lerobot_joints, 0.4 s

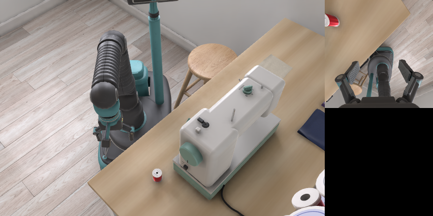R joints -4 4 73 0 104 4, 488 31 97, 0 0 -100, 0 -100 0, 96. Torso joints 67. Camera 1099 227 1068, -60 -3 -80, 0 100 -4
{"j1.pos": -4.2, "j2.pos": 3.5, "j3.pos": 72.9, "j4.pos": 0.0, "j5.pos": 103.6, "j6.pos": 4.2, "grip.pos": 100, "t1.pos": 67.5}

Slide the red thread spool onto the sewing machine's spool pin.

{"j1.pos": -4.1, "j2.pos": 2.2, "j3.pos": 74.8, "j4.pos": 1.1, "j5.pos": 100.1, "j6.pos": 2.3, "grip.pos": 100, "t1.pos": 67.5}
